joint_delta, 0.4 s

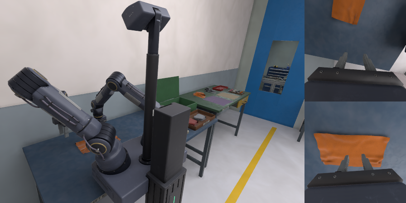R joints -51 70 -45 85 33 48 -3, 499 -2 882, 0 0 -100, 9 -100 0, 39. L joints 44 26 52 111 -46 63 -50, 408 259 1007, 0 0 -100, -99 -15 0, 49. Torso joints 570. Base. Camera -515 498 1523, 65 -68 -33, -71 -70 6

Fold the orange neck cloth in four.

R478511485504524507545500 L532470508520520494482500 B500500500
